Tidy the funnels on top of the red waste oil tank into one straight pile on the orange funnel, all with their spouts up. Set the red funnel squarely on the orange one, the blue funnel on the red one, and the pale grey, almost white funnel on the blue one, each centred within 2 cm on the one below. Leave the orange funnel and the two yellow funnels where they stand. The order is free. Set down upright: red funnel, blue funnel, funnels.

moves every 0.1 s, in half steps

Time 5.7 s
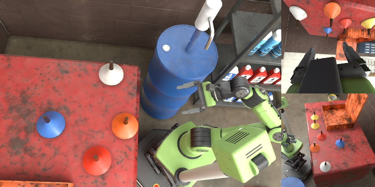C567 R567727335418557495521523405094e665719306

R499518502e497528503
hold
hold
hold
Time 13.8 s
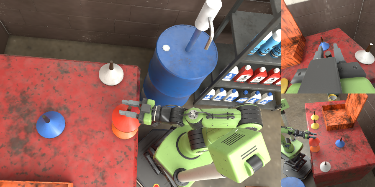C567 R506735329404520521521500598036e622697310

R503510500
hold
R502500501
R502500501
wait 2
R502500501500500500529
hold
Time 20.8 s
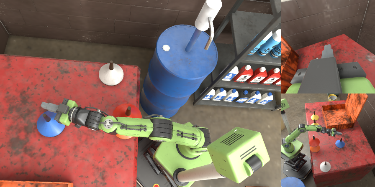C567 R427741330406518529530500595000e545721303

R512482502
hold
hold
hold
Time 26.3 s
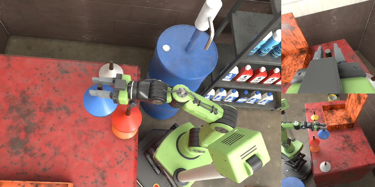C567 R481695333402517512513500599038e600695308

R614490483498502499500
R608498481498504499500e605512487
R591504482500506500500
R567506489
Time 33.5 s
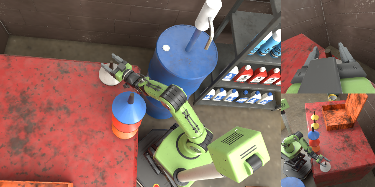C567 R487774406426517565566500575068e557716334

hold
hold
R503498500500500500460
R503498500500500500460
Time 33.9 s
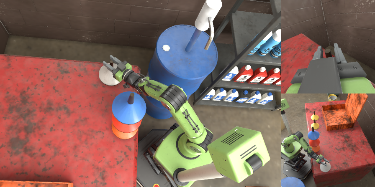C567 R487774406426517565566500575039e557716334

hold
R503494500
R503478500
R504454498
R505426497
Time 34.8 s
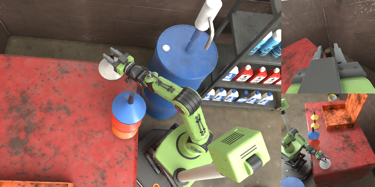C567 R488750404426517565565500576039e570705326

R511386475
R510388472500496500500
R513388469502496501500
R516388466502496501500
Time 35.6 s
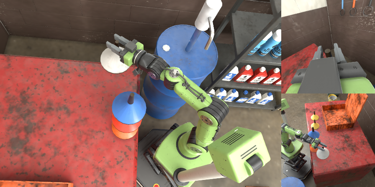C567 R492708392422517560561500579039e589697314

R522394456
R524394453502494501500
R524396447502494501500
R524400444502492501500
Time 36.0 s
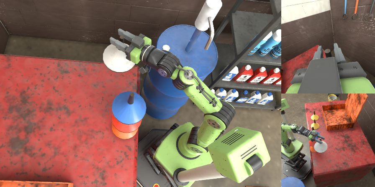C567 R497685381420517557558500582039e594696312

R525402440500492500500
R526408433500490500500
R524414426500488500500
R524422416500484503500
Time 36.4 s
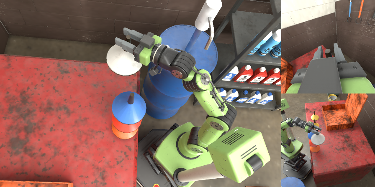C567 R501666367416517551552500585039e595696310

R523434407500480503500
R522450396500476500500
R519466391500474500500
R515484389500474500500
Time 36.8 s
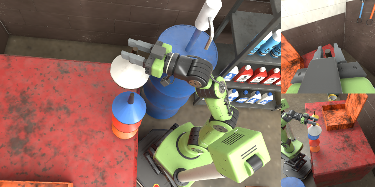C567 R505656347409517538538500592039e598695308

R512500395500474500500
R510508420500480500500
R507510445500486500500
R503506471500492500500
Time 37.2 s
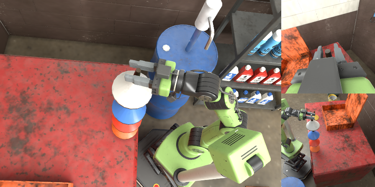C567 R507657330404516525525500597039e606695305

hold
hold
hold
R503498503
hold
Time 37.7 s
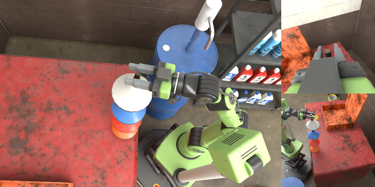C567 R507657328404516523523500597039e607695304

R502502504500500497500
R500506503500500494500
R500512503500500494500
R502516501
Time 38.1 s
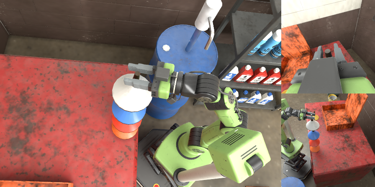C567 R506659329405519523523499597039e606695305

R503514503
R504512501
R504508501
hold
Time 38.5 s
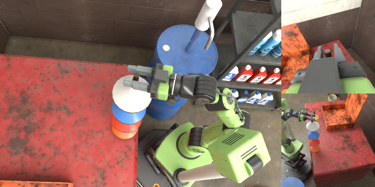C567 R507662329405519523523499597039e609695304

R502500501
hold
hold
hold
R504500501500500500536
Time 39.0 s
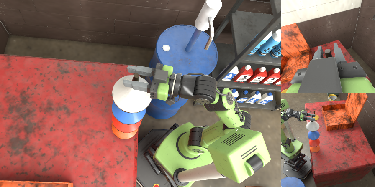C567 R506662329405519523523499597039e609695304

hold
hold
hold
hold
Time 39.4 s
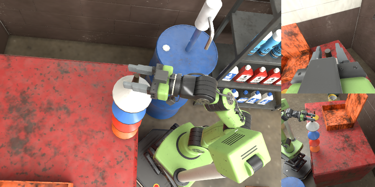C567 R507662329405520523523499597056e609695304

hold
hold
hold
R514492499
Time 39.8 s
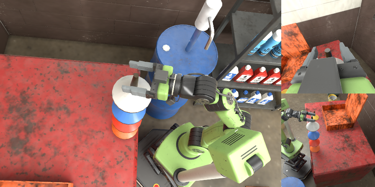C567 R507662329405520523523499597075e609695304

R534484494
R561476486
R588470480
R604468476
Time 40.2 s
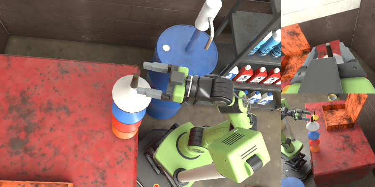C567 R517659326405519523523499597075e615696302

R607470475
R595478478
R572484483
R545492491
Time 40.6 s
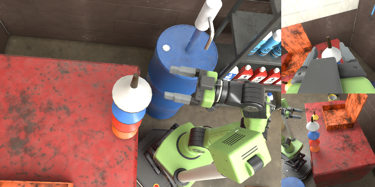C567 R537654321405519523523499597075e625698300

R518496497
hold
R499498502
hold
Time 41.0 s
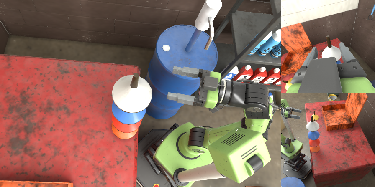C567 R538654321405519523523499597075e626698300

hold
hold
hold
hold
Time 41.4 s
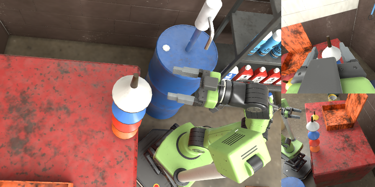C567 R538654321405519523523499597075e626698300

hold
hold
hold
hold
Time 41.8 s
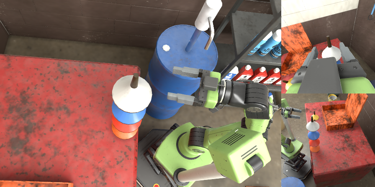C567 R538654321405519523523499597075e626698300

done
